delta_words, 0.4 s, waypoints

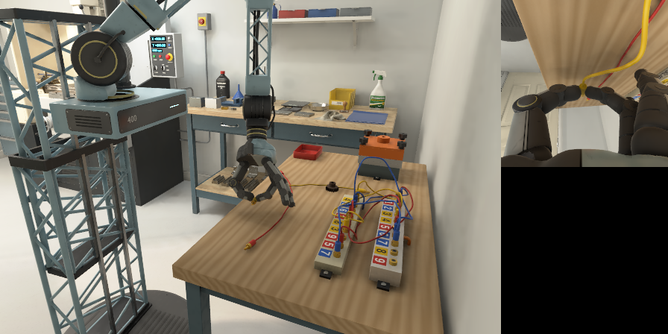R 15 420 866, -2 85 -53, 95 -15 -28, 5, tips 0 -18 157, 30 96 176, 0 11 161, -30 93 177. Base. Camera 1350, 0 35 94, 100 0 0

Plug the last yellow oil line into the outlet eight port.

R left 1 up 1 near 3 cw 1 close 5t500507496i500500500m500486491r500501500 B500500500
